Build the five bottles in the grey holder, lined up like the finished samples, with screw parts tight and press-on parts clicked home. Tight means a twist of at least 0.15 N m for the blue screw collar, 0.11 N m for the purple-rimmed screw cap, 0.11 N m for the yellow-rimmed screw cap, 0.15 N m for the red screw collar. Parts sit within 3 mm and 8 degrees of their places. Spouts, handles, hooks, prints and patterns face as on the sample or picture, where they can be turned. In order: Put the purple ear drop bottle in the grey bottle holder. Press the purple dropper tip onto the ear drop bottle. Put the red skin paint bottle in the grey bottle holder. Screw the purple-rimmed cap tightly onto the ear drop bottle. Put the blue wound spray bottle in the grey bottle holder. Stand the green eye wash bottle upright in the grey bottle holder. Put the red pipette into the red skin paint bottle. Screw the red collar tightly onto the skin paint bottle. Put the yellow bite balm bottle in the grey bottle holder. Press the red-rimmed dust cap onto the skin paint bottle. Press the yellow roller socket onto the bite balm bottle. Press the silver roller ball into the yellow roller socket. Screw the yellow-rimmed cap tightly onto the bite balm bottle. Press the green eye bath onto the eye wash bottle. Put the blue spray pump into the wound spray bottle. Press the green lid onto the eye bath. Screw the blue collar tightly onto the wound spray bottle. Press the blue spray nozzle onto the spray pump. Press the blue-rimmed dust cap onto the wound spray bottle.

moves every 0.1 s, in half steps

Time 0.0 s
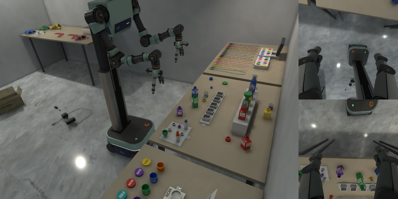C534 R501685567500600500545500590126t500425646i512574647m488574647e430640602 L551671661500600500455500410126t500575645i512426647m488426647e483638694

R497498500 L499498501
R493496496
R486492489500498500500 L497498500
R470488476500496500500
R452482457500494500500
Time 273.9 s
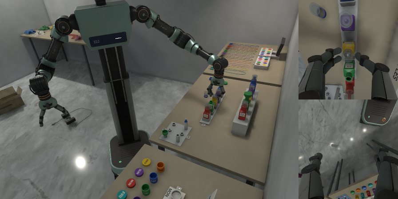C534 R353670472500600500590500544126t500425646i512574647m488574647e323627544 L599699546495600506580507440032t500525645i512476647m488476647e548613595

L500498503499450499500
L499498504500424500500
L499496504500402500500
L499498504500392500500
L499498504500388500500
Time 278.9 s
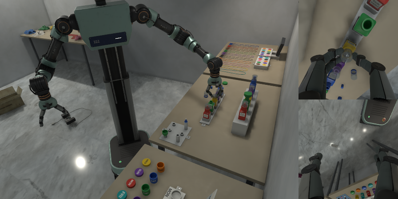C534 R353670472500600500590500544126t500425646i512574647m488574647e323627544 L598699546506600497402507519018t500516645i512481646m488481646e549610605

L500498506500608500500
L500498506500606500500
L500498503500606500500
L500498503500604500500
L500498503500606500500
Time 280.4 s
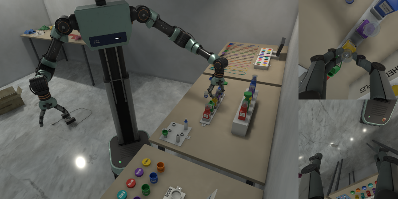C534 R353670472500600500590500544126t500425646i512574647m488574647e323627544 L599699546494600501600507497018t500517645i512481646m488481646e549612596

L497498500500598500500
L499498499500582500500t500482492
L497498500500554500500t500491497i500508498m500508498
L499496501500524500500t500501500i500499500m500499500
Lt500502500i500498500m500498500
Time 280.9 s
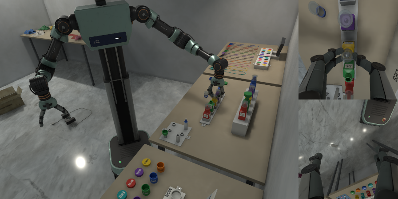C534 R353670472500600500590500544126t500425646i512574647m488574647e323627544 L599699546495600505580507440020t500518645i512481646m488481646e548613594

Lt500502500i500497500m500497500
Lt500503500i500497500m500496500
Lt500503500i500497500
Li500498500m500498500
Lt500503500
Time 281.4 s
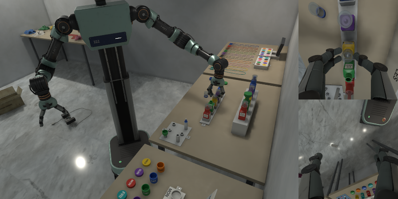C534 R353670472500600500590500544126t500425646i512574647m488574647e323627544 L599699546495600505580507440028t500522645i512477647m488476647e548613594

hold
Lt500503500
hold
Li500499500
L497498503500482500500
L497498503500456500500
L499498504500430500500
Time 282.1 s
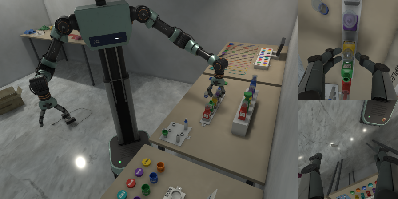C534 R353670472500600500590500544126t500425646i512574647m488574647e323627544 L599699546494600504588507452032t500525645i512475647m488476647e548613595

L500498506501408499500
L499498504501396499500
L499498504499390499500
L497498503499390499500
L497498506500390500500
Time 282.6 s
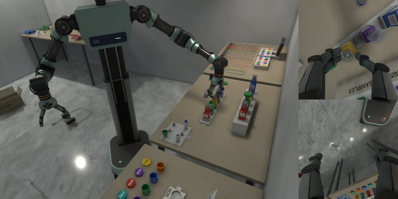C534 R353670472500600500590500544126t500425646i512574647m488574647e323627544 L599699546494600499591506542032t500525645i512475647m488476647e549611598

L496496504500390500500
L496496504500390500500
L494498503499392501500
L497498503500396500500
L497498500500396500500
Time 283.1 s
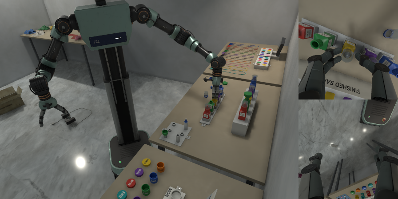C534 R353670472500600500590500544126t500425646i512574647m488574647e323627544 L598699547497600494523507597032t500525645i512475647m488476647e549609604

L496498501500394500500
L496498501500396500500
L496498501500398500500
L496498499500396500500
L496498499500394500500
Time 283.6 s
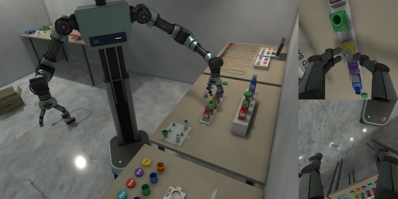C534 R353670472500600500590500544126t500425646i512574647m488574647e323627544 L598699546504600495427506568032t500525645i512475647m488476647e549609606

L496498499500390500500
L499498499500390500500
L499498499499388499500
L499496499499390499500
L500496500500392500500
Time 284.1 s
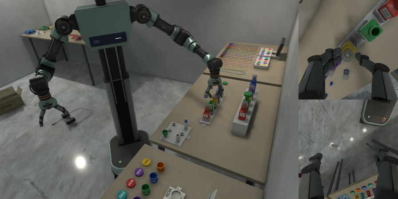C534 R353670472500600500590500544126t500425646i512574647m488574647e323627544 L598699546507600499402507484032t500525645i512475647m488476647e548611604

L500498500500392500500
L500498500500396500500t500494500i500505500m500505500
L500498500500414500500t500490500
L500498500500438500500t500496500i500505500m500505500
L499498501500470500500t500496500i500505500m500505500
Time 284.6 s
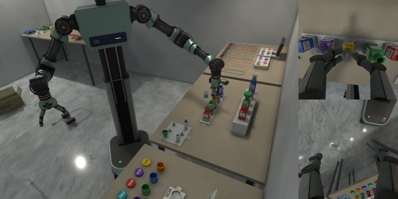C534 R353670472500600500590500544126t500425646i512574647m488574647e323627544 L598699545504600505454506411022t500519645i512479647m488480647e547613600

Lt500499500i500501500m500501500
Lt500492497i500504498m500505498
Lt500484494i500510496m500510496
Lt500478490i500516494m500516494
hold
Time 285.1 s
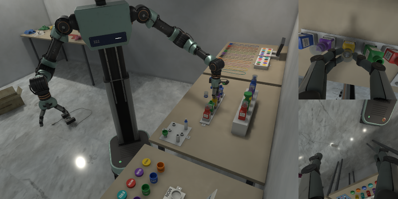C534 R353670472500600500590500544126t500425646i512574647m488574647e323627544 L598699545504600505458506410018t500517645i512481646m488481646e547613599

L499498501500506500500m500516494
L499498501500528500500
L497498503500556500500
L497496503500582500500
L496496504500600500500
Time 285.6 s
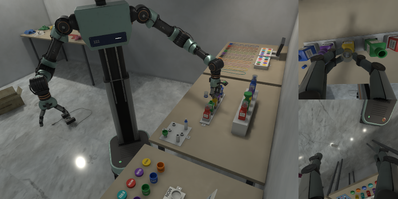C534 R353670472500600500590500544126t500425646i512574647m488574647e323627544 L598699545505600504427506432018t500517645i512481646m488481646e548612601

L497498506499604499500
L499498504500608500500
L499498504500608500500
L499498504500608500500
L499498504500610500500
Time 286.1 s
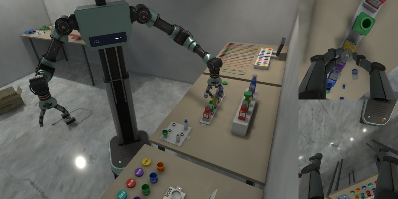C534 R353670472500600500590500544126t500425646i512574647m488574647e323627544 L598699546506600497403507523018t500517645i512481646m488481646e549610605

L500498503500608500500
L501498504500606500500
L501498504499608501500
L501498504499608501500
L500498503500610500500
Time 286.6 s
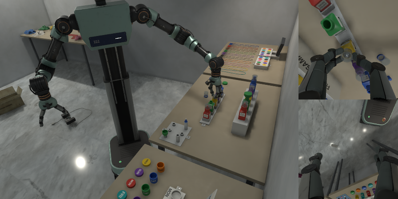C534 R353670472500600500590500544126t500425646i512574647m488574647e323627544 L598700547500600493466507594018t500517645i512481646m488481646e549609605

L501498501500608500500
L501498501500608500500
L500498500499608499500
L500496500499610499500
L500496500500608500500
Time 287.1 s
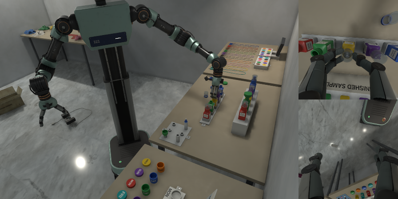C534 R353670472500600500590500544126t500425646i512574647m488574647e323627544 L599700546495600495560507580018t500517645i512481646m488482646e549611601

L500498500500604500500
L499498501500590500500
L499496501501568499500
L497498503500540500500i500518494
L497498503i500519493m500511496
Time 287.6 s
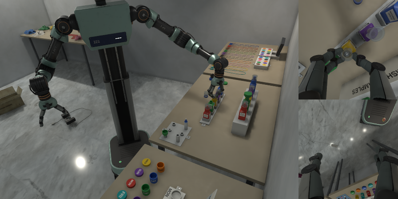C534 R353671472500600500590500544126t500425646i512574647m488574647e323627544 L599700546493600500597507524017t500517644i512480647m488485645e549612596

hold
hold
Lt500486494i500514495m500507497
L496498501t500496499i500504499m500502500
Lt500501500i500499500m500499500
Lt500502500i500498500m500498500
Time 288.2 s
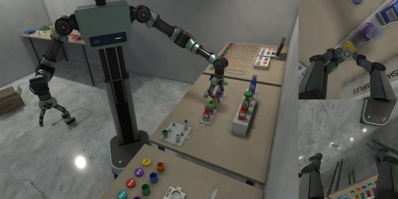C534 R353670472500600500590500544126t500425646i512574647m488574647e323627544 L599700546493600500597507523020t500518645i512478647m488484645e549612596

L497498503t500503500i500497500m500496500
Lt500505500i500496500m500494500
Lt500508500i500495499m500490500
Li500498500m500492501
Lm500495501
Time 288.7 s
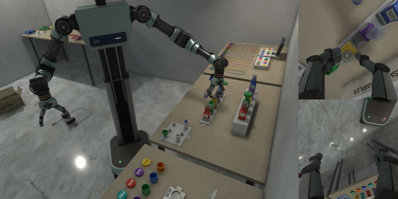C534 R353670472500600500590500544126t500425646i512574647m488574647e323627544 L599700546493600500597507523035t500526645i512473647m488475646e549612597

hold
hold
hold
L499484501
L494470500t500505500i500496499m500495500
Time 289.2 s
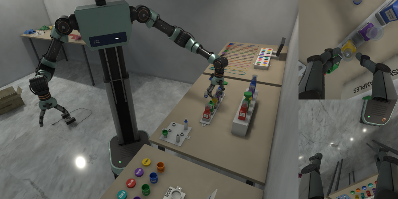C534 R353670472500600500590500544126t500425646i512574647m488574647e323627544 L599698546493600500597507523036t500527645i512473647m488474646e549611597

L480454494500492497500
L459446482500484497500i500496500
L431462467501474499500
L410486457500468500500
L404502455500464500500
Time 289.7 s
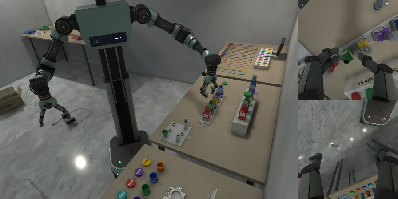C534 R353670472500600500590500544126t500425646i512574647m488574647e323627544 L583690538495600499591505542046t500532645i512469647m488469646e551607605

L411510456500462500500
L415512457500460500500
L419512459500460500500
L425512459500462500500
L427514457500462500500
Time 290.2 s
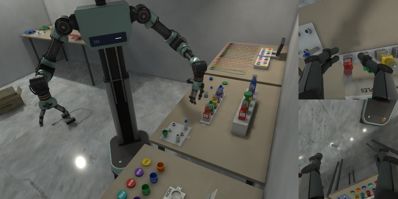C534 R353670472500600500590500544126t500425646i512574647m488574647e323627544 L564693527496600498573504569046t500532645i512469647m488469646e541620603

L428514456501462499500
L429512455500462497500
L431512453499462499500
L434512453500462500500
L435512452500462500500
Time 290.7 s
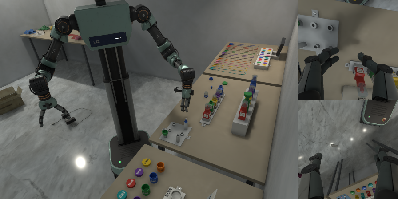C534 R353671472500600500590500544126t500425646i512574647m488574647e323627544 L543697513498600497541503591046t500532645i512469647m488469646e525633593

L434512450499462499500
L431514445499462499500
L431516442497462500500
L428516436497462500500
L428516433499462499500
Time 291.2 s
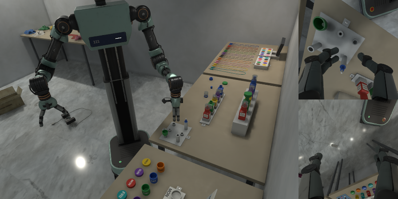C534 R353671472500600500590500544126t500425646i512574647m488574647e323627544 L525702497500600495506505600046t500532645i512469647m488469646e505640578

L428514431499466499500
L428514431497470500500
L441512443499480501500
L452510455499488501500
L468506470
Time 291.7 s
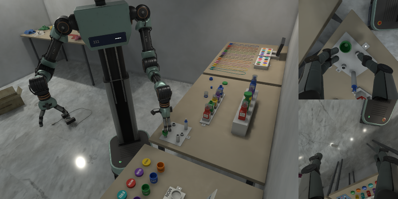C534 R353671472500600500590500544126t500425646i512574647m488574647e323627544 L508706480501600495486505599046t500532645i512469647m488469646e491638562

L482502484
L493500496
hold
hold
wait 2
L501500501
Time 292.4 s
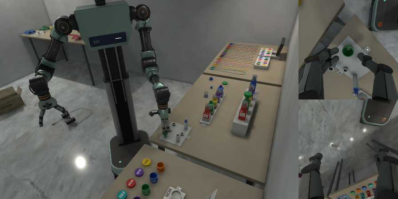C534 R353671472500600500590500544126t500425646i512574647m488574647e323627544 L507706479501600495486505599046t500532645i512469647m488469646e489637559

L503500503
hold
hold
hold
L501506501
L501514501499498499500
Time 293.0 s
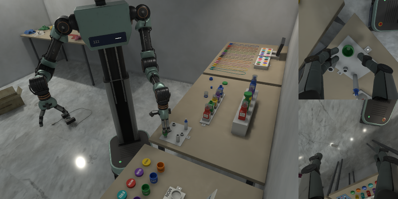C534 R353671472500600500590500544126t500425646i512574647m488574647e323627544 L507707479501600494486506599046t500532645i512469647m488469646e489637559

L500522503
L500528503t500497501i500505500m500504501
L501522501t500489501i500512500m500512501
L503514503t500489500m500512500
L501506504t500496499i500504499m500504499
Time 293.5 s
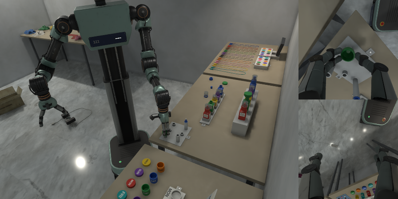C534 R353671472500600500590500544126t500425646i512574647m488574647e323627544 L507713479501600494485506599029t500524646i512478647m488478647e490637559

Lt500485495i500512496m500512496
Lt500473488i500522492m500521492
Lt500467483i500527489m500526489
hold
Lt500468484i500527489m500526489
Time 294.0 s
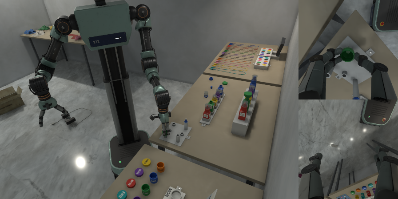C534 R353671472500600500590500544126t500425646i512574647m488574647e323627544 L507713479501600494485506599025t500521644i512479646m488479646e490637559

Lt500469484
hold
L501496501
L501484501
L504470504
L516454518500498500500
L535442535499496501500
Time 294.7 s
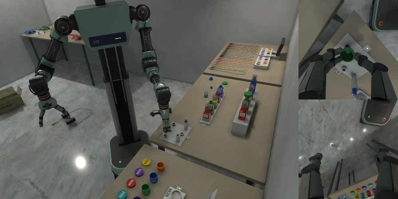C534 R353671472500600500590500544126t500425646i512574647m488574647e323627544 L509706481501600494484506599025t500521644i512479646m488479646e490638561

L558446552499494501500
L575456567500492500500
L582468574500490500500
L582474574501490501500
L585476571501490501500
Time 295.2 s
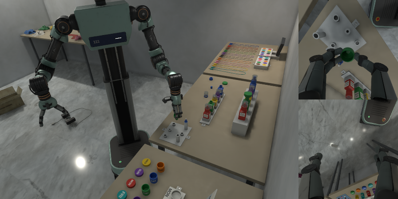C534 R353671472500600500590500544126t500425646i512574647m488574647e323627544 L529696499501600494476506597025t500521644i512479646m488479646e506640578

L588478568500490500500
L586478564500490500500
L593476562500488500500
L596476557500488500500
L597478553500490500500
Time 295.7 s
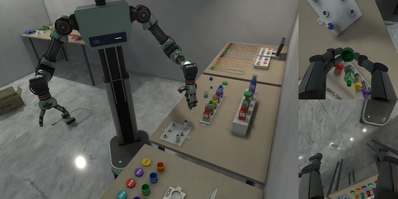C534 R353670472500600500590500544126t500425646i512574647m488574647e323627544 L551691514502600494467507594025t500521644i512479646m488479646e530630595

L599478548500490500500
L600478547500490500500
L599478543500492500500
L596482540501492499500
L582488534
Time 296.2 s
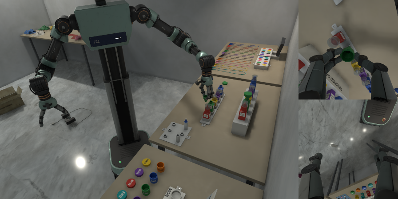C534 R353670472500600500590500544126t500425646i512574647m488574647e323627544 L580686527503600495459506591025t500521644i512479646m488479646e547613602

L561496527500498500500
L541504518
L520508509
L506506506
L500500503
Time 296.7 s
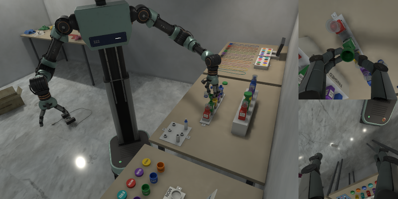C534 R353670472500600500590500544126t500425646i512574647m488574647e323627544 L588687530502600494459506591025t500521644i512479646m488479646e549610601

hold
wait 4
L496496501
hold
hold
hold
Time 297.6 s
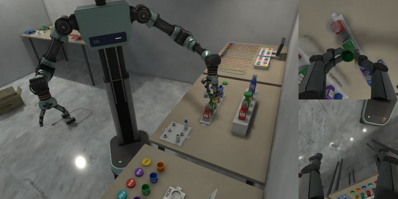C534 R353670472500600500590500544126t500425646i512574647m488574647e323627544 L588687530502600495459506591025t500521644i512479646m488479646e549610601

L499502501499500499500
L499508501500500497500
L497514503500500497500
L497516503500500497500t500469485i500528488
L499514501
